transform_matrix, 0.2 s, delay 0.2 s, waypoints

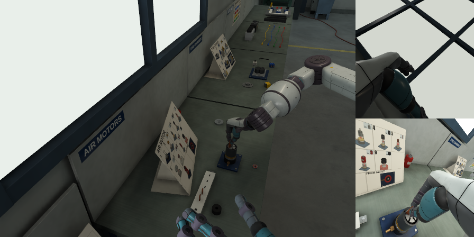R 665 -281 163, 11 -4 -99, 69 -72 10, 0, tips 21 48 153, 25 67 155, 9 55 79. L 570 455 600, 79 -59 17, -50 -77 -39, 119, tips 21 14 152, 30 -130 154, 6 -130 154. Base. Camera 525 738 1003, 32 -75 -58, -93 -37 -2
right matrix: 0.715 0.691 0.109 0.665 0.698 -0.716 -0.035 -0.281 0.054 0.102 -0.993 0.163; gripper: 0.000; thumb: 0.021 0.048 0.153; index: 0.025 0.067 0.155; middle: 0.009 0.055 0.079
left matrix: -0.365 -0.498 0.787 0.570 -0.220 -0.775 -0.593 0.455 0.904 -0.390 0.173 0.600; gripper: 0.119; thumb: 0.021 0.014 0.152; index: 0.030 -0.130 0.154; middle: 0.006 -0.130 0.154
base: 0.000 0.000 0.000

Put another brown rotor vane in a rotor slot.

right matrix: 0.714 0.691 0.110 0.663 0.698 -0.716 -0.035 -0.281 0.054 0.102 -0.993 0.151; gripper: 0.001; thumb: 0.022 0.057 0.151; index: 0.026 0.059 0.152; middle: 0.009 0.056 0.079
left matrix: -0.365 -0.496 0.788 0.570 -0.221 -0.776 -0.591 0.455 0.904 -0.390 0.174 0.601
